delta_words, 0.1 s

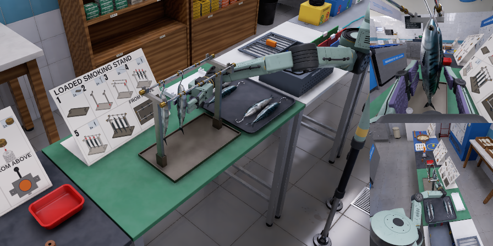R -25 787 1128, -56 -3 -83, -83 -2 56, 52. Base. Camera 947, -2 61 79, 100 2 0

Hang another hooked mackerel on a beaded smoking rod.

R right 3 away 5 B500500500
